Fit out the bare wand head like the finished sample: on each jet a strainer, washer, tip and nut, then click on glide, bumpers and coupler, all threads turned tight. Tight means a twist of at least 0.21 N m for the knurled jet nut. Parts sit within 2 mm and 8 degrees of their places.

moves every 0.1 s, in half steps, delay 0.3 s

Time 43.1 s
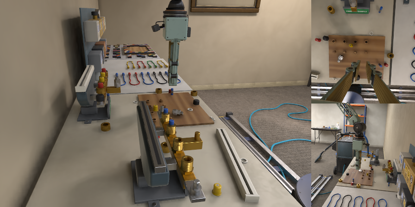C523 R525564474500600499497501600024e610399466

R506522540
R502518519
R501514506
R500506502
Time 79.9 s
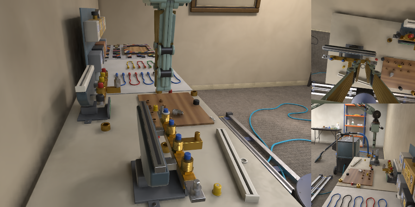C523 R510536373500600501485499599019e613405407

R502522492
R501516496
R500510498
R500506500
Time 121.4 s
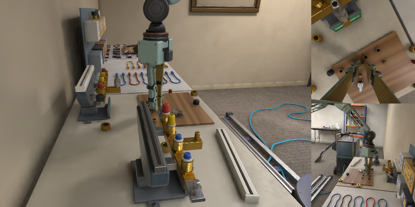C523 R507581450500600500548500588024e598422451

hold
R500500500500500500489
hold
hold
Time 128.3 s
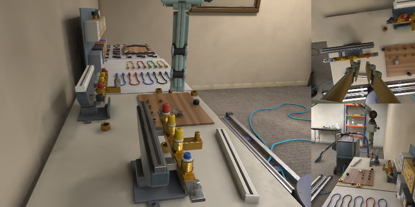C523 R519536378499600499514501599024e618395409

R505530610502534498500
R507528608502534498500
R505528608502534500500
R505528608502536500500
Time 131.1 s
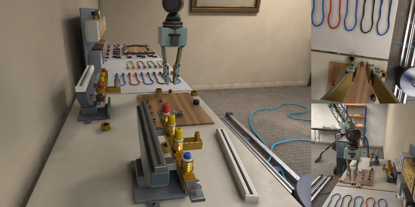C523 R526575507500600500599500515024e608408487

R498516498
R497534497
R496544499
R498538500
R500526500
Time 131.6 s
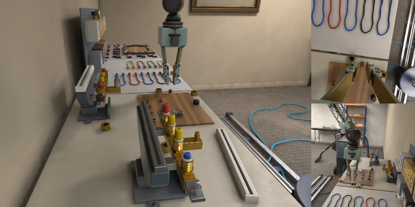C523 R525575506500600500599500515024e608409486

R500518498
hold
hold
hold
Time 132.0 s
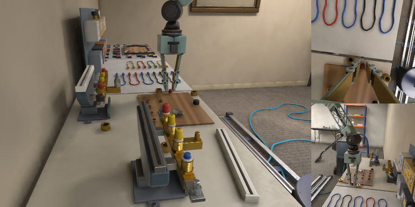C523 R525584506500600500599500515024e605415487

hold
hold
R500500502500500500489
hold
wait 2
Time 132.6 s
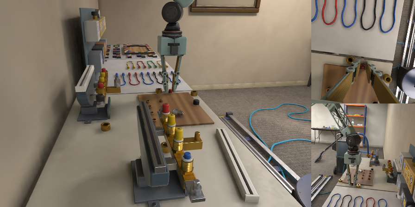C523 R525584506500600500599500515024e605415487

R500488498
R499466496
R499438485500496500500
R498420471500488500500
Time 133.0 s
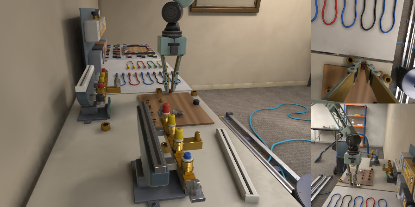C523 R525584506500600500599500515016e605415487

R499418449500482498500
R498428424498480498500
R496448405498478498500
R495464394498476498500
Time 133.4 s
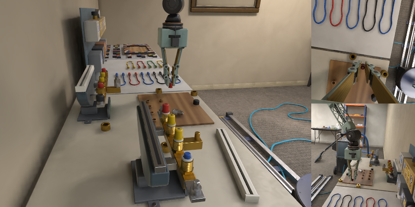C523 R525573503499600500598501518015e608407484

R493472390500476498500
R496478389498474498500
R498480389498472500500
R496482389498472500500
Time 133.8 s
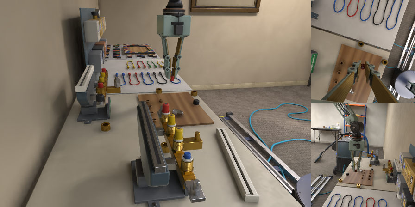C523 R524561485499600500594500534015e611398472

R496482389498472500500
R496482387498470500500
R496482389496468499500
R496482389496468499500
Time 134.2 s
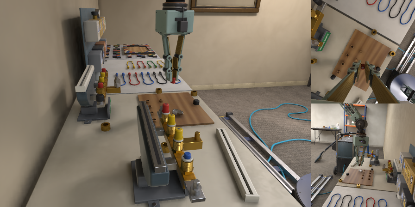C523 R523557462500600501586500551015e612394458

R496482389498468500500
R496480389498468500500
R494480388498468500500
R496484389498468500500
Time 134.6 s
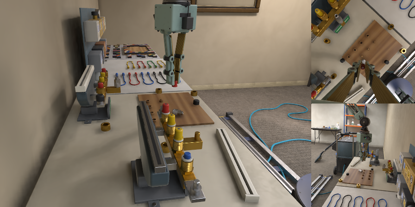C523 R522553438500600501572499569015e613393444

R496482389498468500500
R495482390498468502500
R493482390498468502500
R496482389498470500500
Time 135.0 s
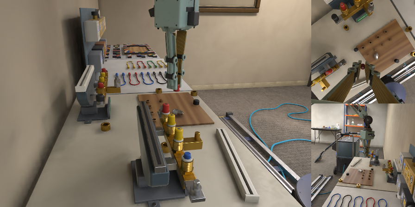C523 R521549415500600501554499584015e614394430

R496482387498470500500
R496482389498470500500
R496482389496472501500
R496482389496472501500
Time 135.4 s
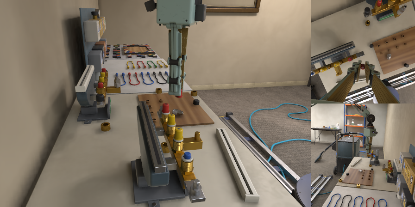C523 R520545391500600501533499594015e615396416

R496482389498474502500
R494482388498474502500
R494486386498476502500
R496492389498478500500
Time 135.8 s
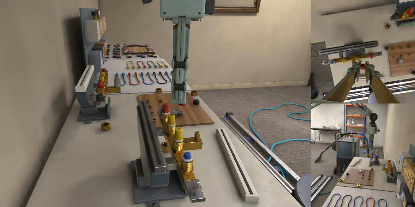C523 R519541368501600501512499599015e617401404

R496506399498480500500
R496528415498484502500
R496540444496490501500
R498540473496494501500
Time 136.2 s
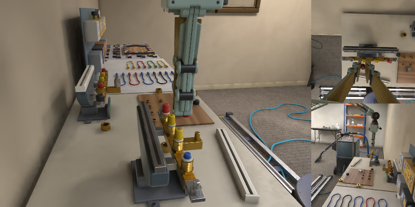C523 R518537345501600501494499600015e617410390

R499530496
R500520502498500502500
R500512502
R500510502
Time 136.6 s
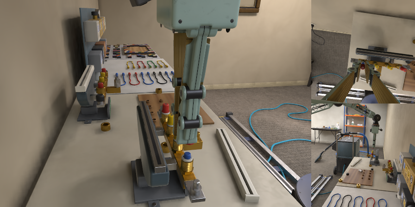C523 R518544332501600501485499599015e616420382

hold
hold
hold
R502504500
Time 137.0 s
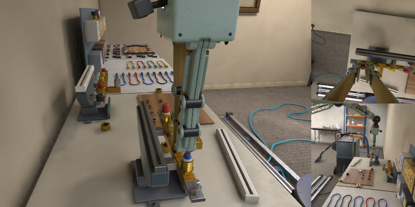C523 R518547332500600500485500599015e615421383

R502508500
R502508500
R500508500
R500510500
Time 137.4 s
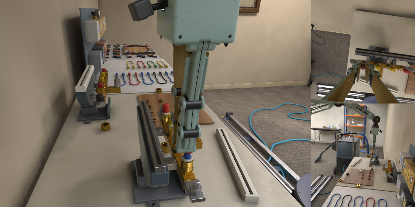C523 R518548332500600500485500599015e615421383

R498512500
R500512500
R500510500
hold
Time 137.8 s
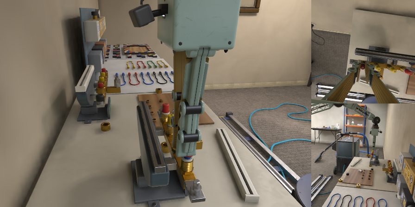C523 R518550332500600500485500599015e615421383

R500502500
hold
hold
R500502500500500500527
hold
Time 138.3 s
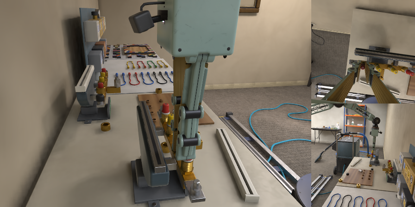C523 R518551332500600500485500599015e614422382

hold
hold
hold
hold
R500488500
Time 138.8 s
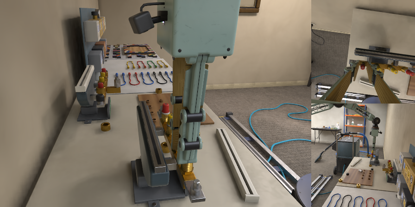C523 R518552332501600500485500599039e614423382

R500466502
R499438512500504500500
R498418528500510500500
R496422554500516500500
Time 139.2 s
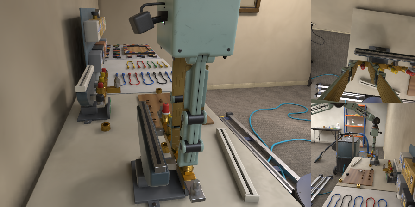C523 R518551332500600500485500599043e615422383

R498444584500518500500
R498478604500520498500
R496500612500522498500
R496516612500524498500
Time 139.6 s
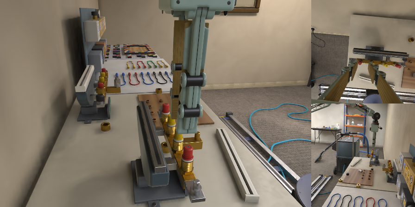C523 R517536338499600500492500600043e617412387

R496522612500524498500
R496526612502526498500
R496526612502528498500
R496526610502528498500
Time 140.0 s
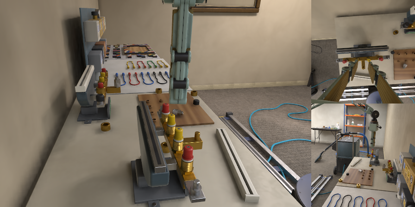C523 R517535360500600499508501600043e617402400

R494528611502528500500
R496528612502528500500
R496526612502528500500
R496526612502530498500
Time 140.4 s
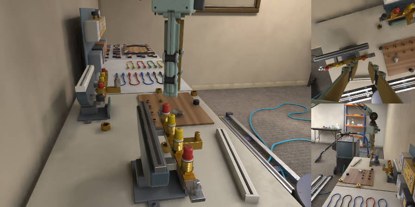C523 R516540383500600499527501596043e615398413

R496528612502530498500
R496526610502530500500
R496528610502530500500
R496526612502530500500
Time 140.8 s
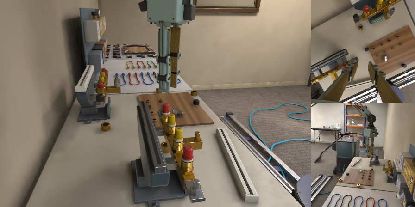C523 R515546407500600499547501588043e612397426

R496528612502530498500
R496526612502530498500
R496528612502528500500
R496526610504528501500
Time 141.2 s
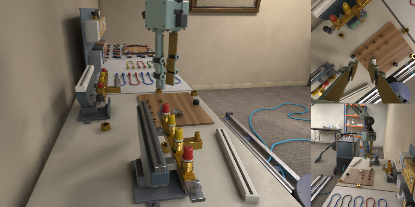C523 R514552430500600499565501576043e610398440

R496526610504528501500
R494528609502526500500
R496528612502526500500
R496526612502524500500
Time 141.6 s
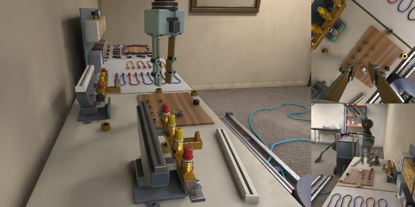C523 R514557453501600499580500560043e607402454

R496526612502522502500
R496528612502522502500
R496530610504520501500
R495528597504516501500
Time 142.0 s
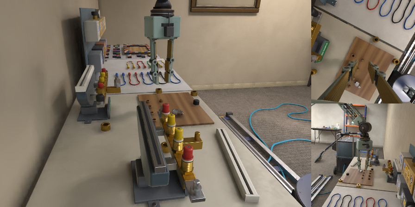C523 R513563476501600499590500544043e605407468

R497528581502512500500
R497526559502508500500
R499520533
R499516512
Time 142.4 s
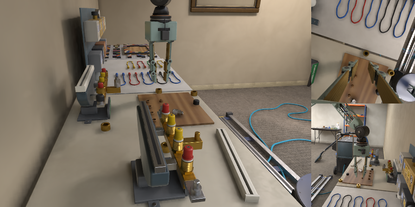C523 R512569499501600499595500531043e604414481

R499510504503500503500
R500506500
hold
hold
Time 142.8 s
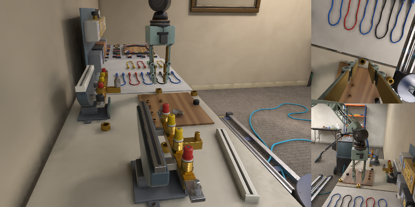C523 R512574507501600499596499528043e603418487

hold
R496518499
R494538499
R495550497
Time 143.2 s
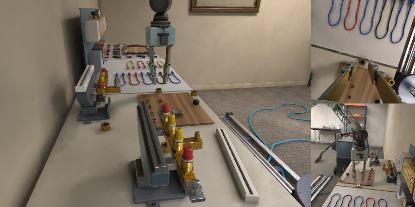C523 R512574507500600500596500528043e603418486

R498542498
R500528500
R500518500
R500508500
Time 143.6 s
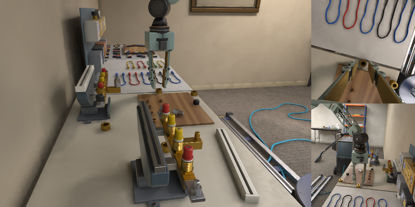C523 R511581507501600500596499528043e601423486

hold
hold
hold
hold
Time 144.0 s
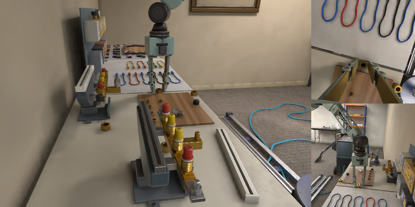C523 R511585507500600500596500528043e600426487

R500500500500500500480
hold
hold
hold
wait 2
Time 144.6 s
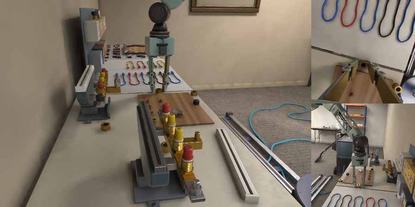C523 R511585507500600500596500528040e600426487

R500496500
R500476500500500500492
R499454494500498500500
R500434471500490500500
